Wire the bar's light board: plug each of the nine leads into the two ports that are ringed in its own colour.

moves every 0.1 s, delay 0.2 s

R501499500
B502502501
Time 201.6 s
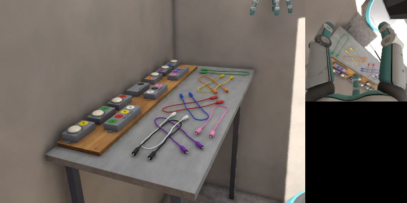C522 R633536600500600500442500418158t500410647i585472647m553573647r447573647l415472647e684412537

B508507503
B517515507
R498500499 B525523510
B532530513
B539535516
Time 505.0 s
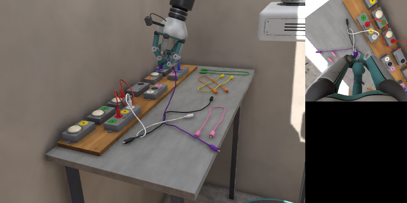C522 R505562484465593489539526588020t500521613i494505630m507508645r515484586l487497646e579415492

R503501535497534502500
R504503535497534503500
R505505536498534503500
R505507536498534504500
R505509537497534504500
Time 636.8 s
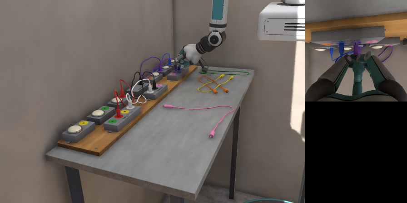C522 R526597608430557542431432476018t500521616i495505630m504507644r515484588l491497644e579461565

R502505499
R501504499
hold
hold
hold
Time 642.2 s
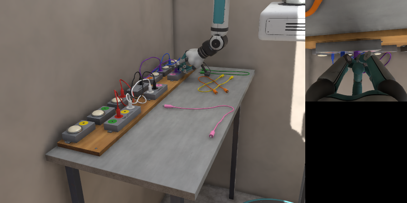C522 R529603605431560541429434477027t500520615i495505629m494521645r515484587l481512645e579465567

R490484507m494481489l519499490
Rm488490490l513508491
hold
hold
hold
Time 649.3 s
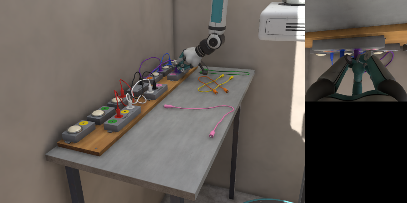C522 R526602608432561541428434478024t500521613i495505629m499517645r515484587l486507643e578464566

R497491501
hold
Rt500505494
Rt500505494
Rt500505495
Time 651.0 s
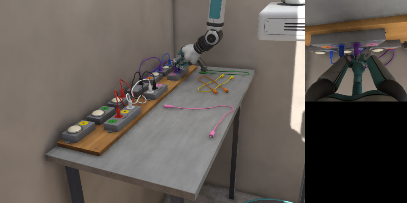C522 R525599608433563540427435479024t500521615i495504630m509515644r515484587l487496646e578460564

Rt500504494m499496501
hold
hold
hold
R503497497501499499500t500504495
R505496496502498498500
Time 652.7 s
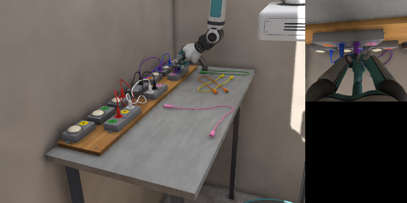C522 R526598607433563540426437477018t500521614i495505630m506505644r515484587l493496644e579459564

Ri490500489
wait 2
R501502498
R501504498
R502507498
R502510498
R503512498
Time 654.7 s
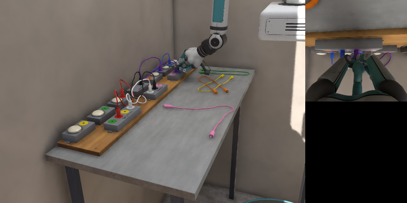C522 R528602606432561541428436475024t500521614i495504630m498517645r515484586l485507645e579464566

R494495502
R496497501m492485489l518503488
Rm490489490l516508489
R499501500l514510490
Rt500504495m489490491l514509489
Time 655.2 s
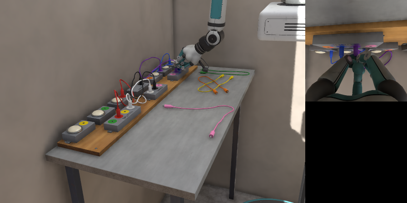C522 R526599607433563540426437476018t500521613i495505630m504507644r515484587l491497644e578460564

Rt500503498i491500490m501501498l500500497
Rt500503498i490500488m505507500l492497500
Rt500503498
Ri490500489m505506500l492497500
Rm502502501l496498501
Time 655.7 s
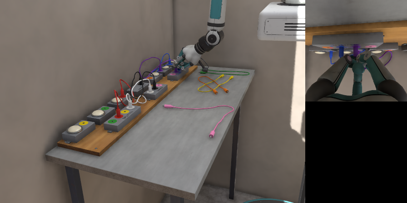C522 R526600607434563540426437476021t500521615i495504630m506511643r515484587l487497643e578460564

Rt500503496m500499502l501500502
Rm498496502l506501501
Rm499497502l506502501
Rl503501501
Rt500503497
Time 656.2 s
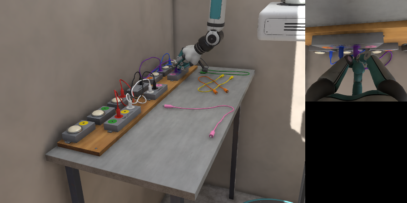C522 R526600607434563540426437476023t500521615i496504631m508512645r515484587l485495645e578460564

Rl501500501
Rt500503497l502500501
Rt500503497l502500501
R501497498t500503497i490501488
R505488491498501500500l502500499
R510478483495503502500t500503496i489501488l502501498
R511474472488510506500
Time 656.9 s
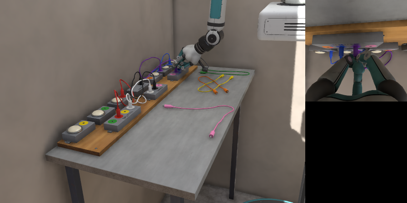C522 R526599607434563540426437476022t500521615i496504631m508512646r515484588l487495648e578460564

R509477465481517509500l499500499
R505484464478520511500l498500500
R503490467477520512500t500503497
R501493469477520512500t500503497l499500501
R500494470477520512500t500503497
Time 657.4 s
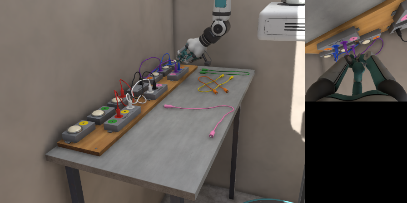C522 R530588591435565538434426514022t500521615i495504631m508512646r515484587l487496646e579447557

R500496470476520512500t500503497
R500498471476520512500
R500499472476521511500t500503496i490501489
R499500471476521511500
R498500471476521511500
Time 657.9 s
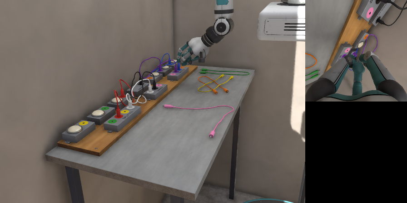C522 R530586575434567534466432565022t500521615i496504631m508512646r515484588l486496647e575443551

R498501471476520511500
R498502471476520510500t500503497
R498502470476521509500i490501489
R498503470476521509500t500503497
R498503470476521510500i490501489
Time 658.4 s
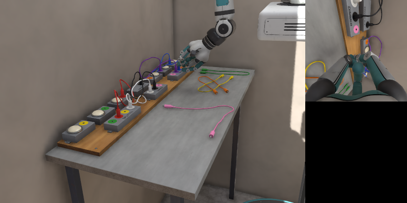C522 R528587560433568530508466594022t500521616i495504631m508512646r515484587l487496647e568443545

R498504469475520509500
R497505469475520509500t500503496
R497506468475521508500
R496507466475520508500
R496508465474520507500
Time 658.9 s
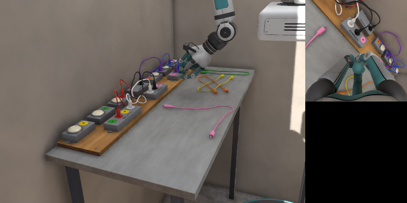C522 R527590543433570525545513588022t500521615i496504631m508512646r515484588l487496647e559445536

R496510464474519506500
R496512464477517505500t500503497
R496515465480513504500t500503497
R497517473487507502500
R498516482494501500500
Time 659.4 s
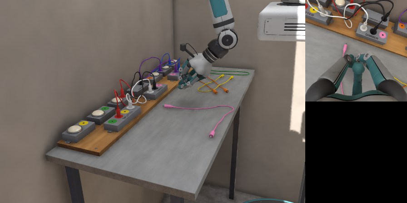C522 R524596524432571517567551554022t500521616i495504631m508512646r515484587l487496647e548451523

R500509491t500503496
hold
hold
hold
hold
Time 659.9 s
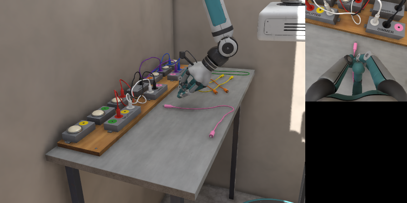C522 R522601517432572512568556547022t500521615i495504631m508512646r515484587l487496647e542457517

Rt500503497
R501500502t500503497
hold
hold
Rt500503496
hold
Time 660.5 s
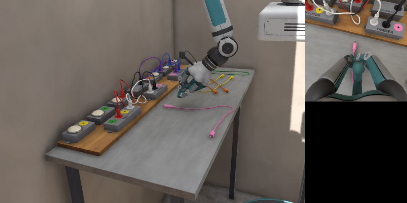C522 R522601517432572512568556548022t500521615i495504631m508512646r515484587l487496647e542457517

hold
hold
Rt500503497
hold
Rt500503497
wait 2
R503497498500502500500t500503496
R505495495499504500500
R507494492500507500500
R508493491500509500500
R507494492500507501500
R504496496t500503497
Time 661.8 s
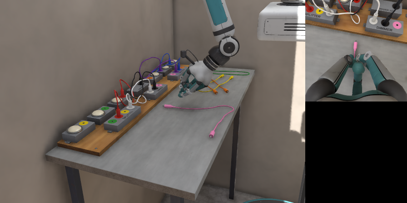C522 R524600516433572516571556543022t500521615i495504631m508512646r515484587l487496647e541456512

R503499499500501500500
hold
R501499500
Rt500503496
hold
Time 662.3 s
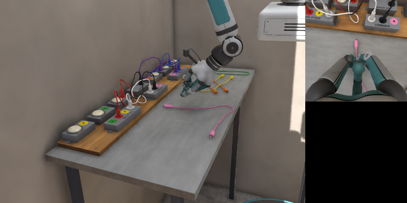C522 R526598513434572520573556539022t500521615i496504631m508512646r515484588l487496647e540455505

hold
hold
Rt500503497
hold
Rt500503497
hold
hold
Rt500503496
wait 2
R499501501
R496504502
R491509504500500499500t500503497
R487513505500501499500
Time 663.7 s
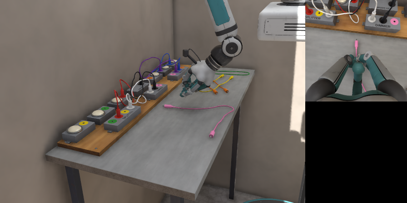C522 R525599513434572520573556539022t500521616i495504631m508512646r515484587l487496647e540455505

R485515505
R485516505
R487517505500501501500t500503496
R491517504
R495515502
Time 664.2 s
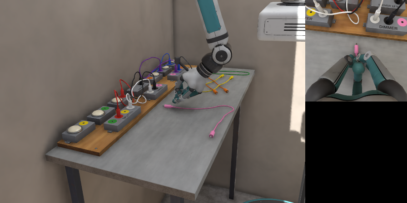C522 R517607516435573521574555538022t500521615i496504631m508512646r515484587l487496647e537461506

R499511501
R501507500t500503497
R502505500
Rt500503497
Rm500501501l498501500
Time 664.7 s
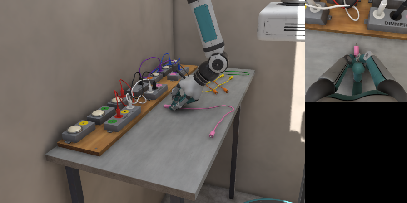C522 R515613516434572521574556538022t500521616i495504631m508511646r515484587l487495647e535468507

Rm499503502l497502501
Rt500503496m499504502l496503501
Rm499506503l495504502
R501501501m499507503l494505502
R501502501m499508503l494505502
hold
R501503500t500503497m501502500l500501500
Rm501503500l499501500
Rm501505501
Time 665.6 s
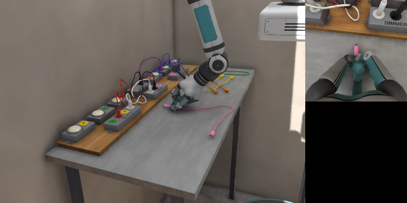C522 R515613516434572522574556538021t500521616i495504631m508510647r515483587l487495646e535469507

Rt500506489i491500492m493495497l509506497
R501501501i490500489m488488489l515507489
Rt500505490m489489490l513506490
Rm491492492l509506492
Rt500505492m492494494
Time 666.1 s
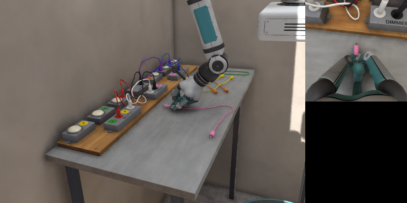C522 R515614516434572521574556537019t500521613i495505631m507506644r515484587l493496644e534470507

hold
Rl509507494
hold
hold
hold
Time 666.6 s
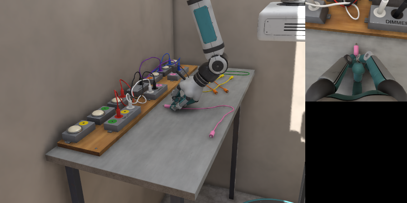C522 R515614516434572521574556538019t500521613i495505630m506506643r515484586l492496644e534470507

R501496501
R501492501
R501480503501500501500
R502468506502499502500
R503457516508495501500
